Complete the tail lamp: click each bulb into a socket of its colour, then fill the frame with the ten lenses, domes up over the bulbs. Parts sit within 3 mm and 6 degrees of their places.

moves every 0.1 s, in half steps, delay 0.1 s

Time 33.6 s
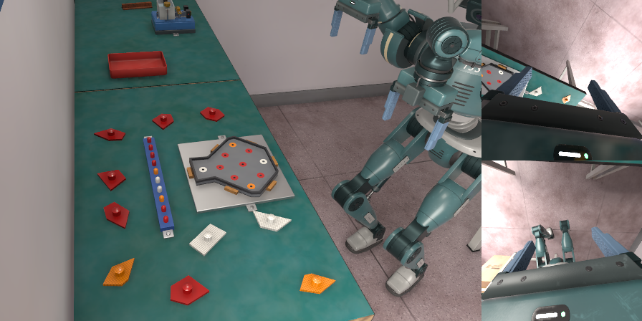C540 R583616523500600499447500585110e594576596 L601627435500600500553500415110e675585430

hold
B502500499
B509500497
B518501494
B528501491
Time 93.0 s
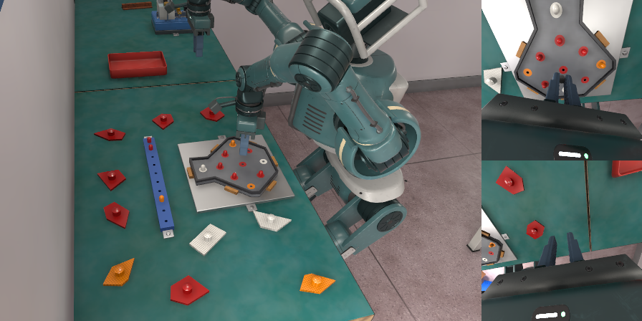C540 R477649556500600500472500596022e524621608 L521673468500600500506500600010e540574410

L568528525e508480548
L541530516
L516526507
L503516501
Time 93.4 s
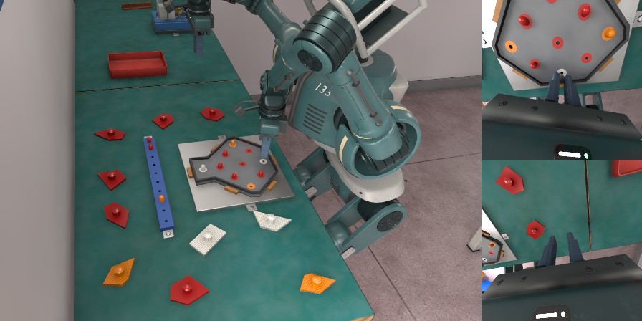C540 R477649556500600500472500596022e524620608 L531678471500600500506500600010e541571417

hold
hold
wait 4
L500504500
L500508500
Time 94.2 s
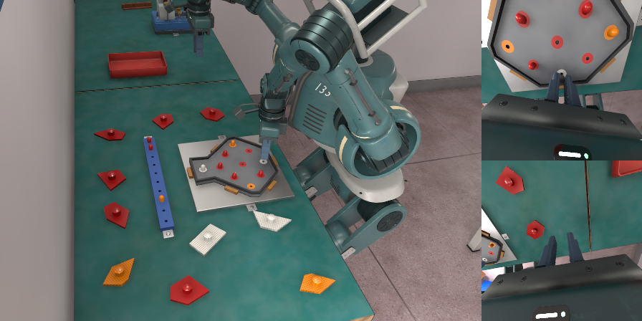C540 R477649556500600500472500596022e524620608 L531680471500600500506500600010e540571419

L500512500
L500512500
L500510500
L500510500
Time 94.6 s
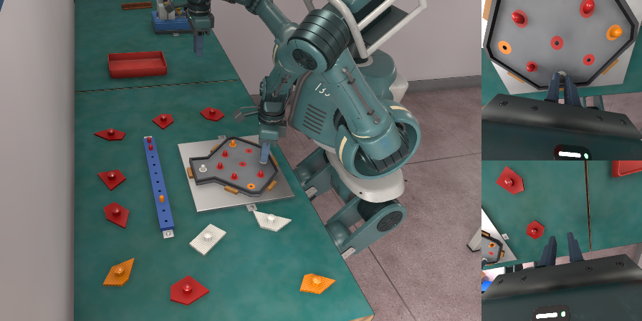C540 R477649556500600500472500596022e524621608 L531682471500600500506500600010e539572421

L500514500
L500516500
L500520500
L500524500
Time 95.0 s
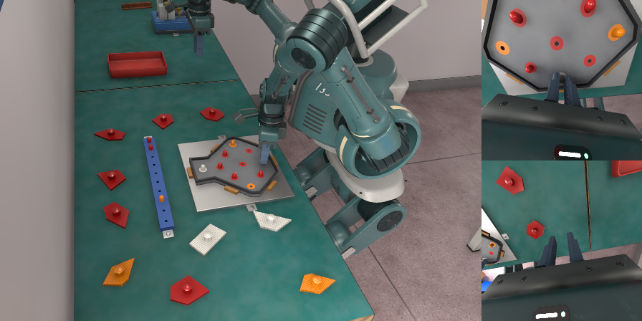C540 R477648556500600500472500596022e524620608 L531683471500600500506500600010e538572422

L500526500
hold
hold
hold
L500508500
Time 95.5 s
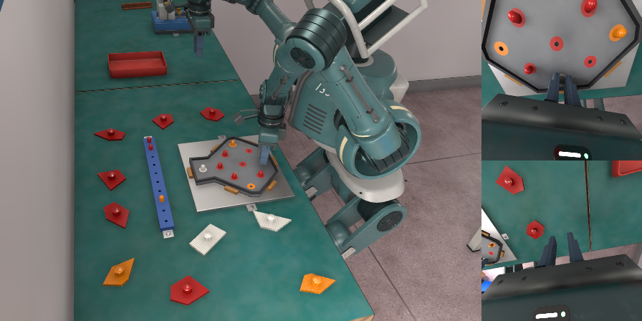C540 R477649556500600500472500596022e524621608 L531684471500600500506500600011e538572422

L502498499500500500510
L502496499500500500507
hold
hold
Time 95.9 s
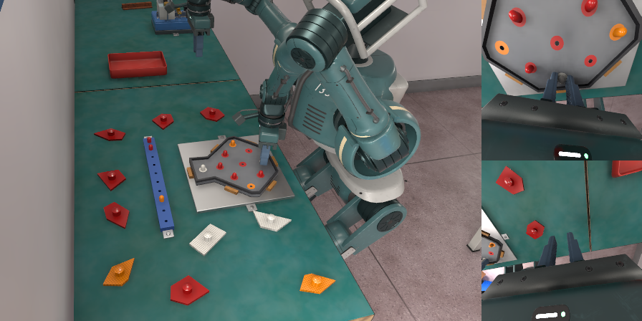C540 R477648556500600500472500596022e524621608 L531684471500600500506500600018e538572422

L498498501
L498484501
L500470500
L502476499
hold
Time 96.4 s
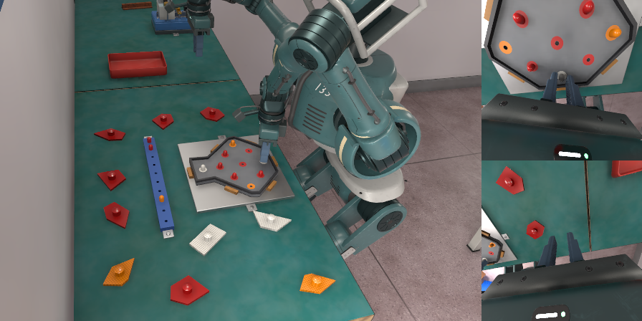C540 R477648556500600500472500596022e524620608 L531680471500600500506500600018e540571419

L500500500
L500500500500500500482
L500500500
hold
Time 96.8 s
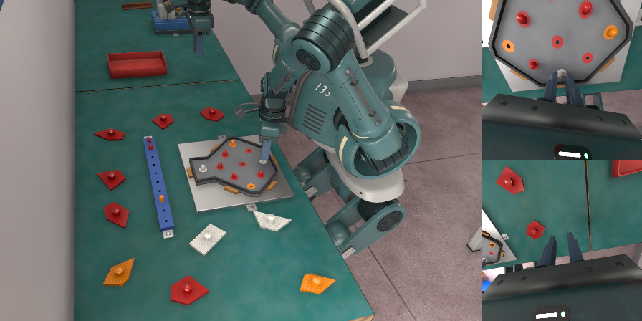C540 R477648556500600500472500596022e524620608 L531679471500600500506500600014e540571419

hold
L500502500
L500508500
L500516500
